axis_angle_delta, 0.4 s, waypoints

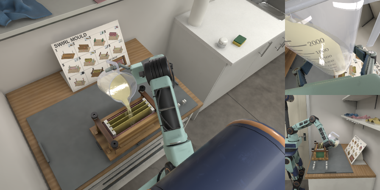R 602 -60 188, 36 90 -26, 56 1 83, 127. Base. Camera -1 267 1052, 42 -39 -82, -60 -80 8

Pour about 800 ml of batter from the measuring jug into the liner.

position: -0.1 0.0 0.3; rotation: 0.26 0.97 0.01 0.3; gripper: 11.8
base: 0.0 0.0 0.0
